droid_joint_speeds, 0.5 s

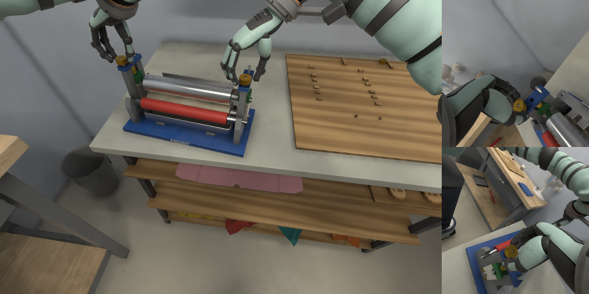R joints 105 43 -55 66 151 -107 -17, 591 -50 176, -2 -1 -100, -20 98 -1, 30, tips 12 18 105, 18 60 105, 4 61 105. L joints 123 48 -91 68 127 -135 161, 668 221 178, 3 2 -100, -31 -95 -2, 30, tips 13 -19 104, 18 -61 105, 3 -61 105. Torso joints 127. Base. Head 0 34. Camera 233 0 403, 62 0 -78, 0 -100 0

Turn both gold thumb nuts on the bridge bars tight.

[-0.01, 0.01, 0.00, 0.02, -0.02, 0.03, 0.01, 0.77, 0.000, 0.013, 0.000, 0.000, -0.016, 0.000, 0.000, -0.010, 0.000, 0.00, 0.01, 0.01, 0.02, -0.01, 0.01, -0.01, 0.79, 0.000, -0.016, 0.001, 0.000, 0.015, 0.000, 0.000, 0.012, 0.000, 0.000, 0.000, 0.000, 0.000, 0.00, 0.00]
